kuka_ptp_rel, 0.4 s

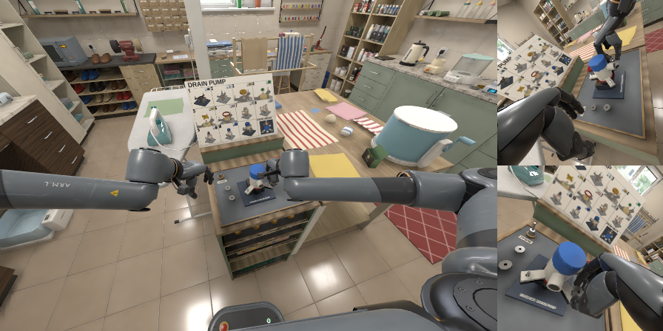R joints 53 71 -74 129 31 -66 84, 531 -145 116, 0 1 -100, 100 1 0, 16, tips 17 30 123, 25 63 125, 6 62 124, -14 43 56. L joints 107 79 -128 136 38 -29 73, 491 114 162, 0 0 -100, -83 56 0, 54, tips 17 -12 124, 27 -82 125, 6 -82 125, -13 -40 66. Torso joints 703. Base. Head -6 46. Camera 131 -9 619, 70 -8 -71, -11 -99 0

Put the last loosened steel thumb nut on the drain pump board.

R: PTP_REL {A1 -1.64, A2 5.42, A3 1.79, A4 2.92, A5 1.37, A6 2.25, A7 -1.35}
R: GRIP(1.1)
L: PTP_REL {A1 0.04, A2 -0.17, A3 0.07, A4 -0.01, A5 0.06, A6 -0.12, A7 0.10}
L: GRIP(54.3)
